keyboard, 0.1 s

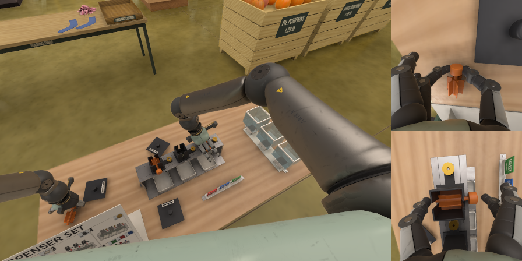R 49 696 436, 32 94 14, 44 -2 -90, 102, tips 0 -63 146, 23 87 141, 0 57 147, -23 88 140. L -583 837 172, -28 96 -2, 96 28 7, 19, tips 0 18 144, 23 -78 144, 0 -18 146, -23 -83 143. Base. Camera 863, 0 80 60, 100 0 0

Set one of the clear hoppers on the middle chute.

R> d4 r8 w3 z9 thumb 0 2 -1 index 0 5 -4 ring 0 6 -4 L> x15
